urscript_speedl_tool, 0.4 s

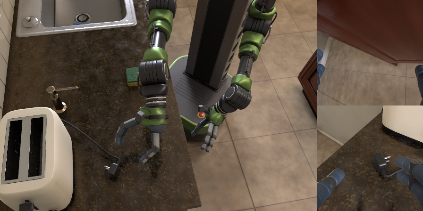R -53 816 342, -52 59 -62, -77 0 64, 75, tips 0 -46 146, 12 45 147, -12 46 147. L 200 1087 500, -49 57 -66, -19 66 72, 126, tips 0 75 145, 12 -74 147, -12 -74 147. Camera 1828, 3 85 52, 100 -3 0

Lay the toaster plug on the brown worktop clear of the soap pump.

speedl(in_tool([0.007, 0.000, -0.022, 0.00, 0.00, 0.00]), a=5) # right
rq_move(102) # right
set_thumb([0.000, 0.000, 0.000]) # right
set_index([0.000, 0.000, 0.000]) # right
set_middle([0.000, 0.000, 0.000]) # right
speedl(in_tool([0.000, 0.000, 0.000, 0.00, 0.00, 0.00]), a=5) # left
rq_move(0) # left
set_thumb([0.000, 0.000, 0.000]) # left
set_index([0.000, 0.000, 0.000]) # left
set_middle([0.000, 0.000, 0.000]) # left
